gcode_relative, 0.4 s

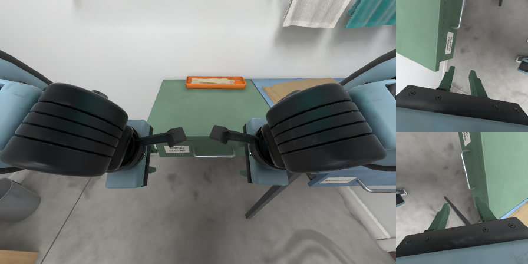R 428 -117 878, 45 0 -89, 89 -2 45, 60. L 422 114 879, 44 -1 -90, -90 0 -44, 35. Base. Head 0 45. Camera 240 0 1158, 71 0 -71, 0 -100 0

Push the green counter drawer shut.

M2
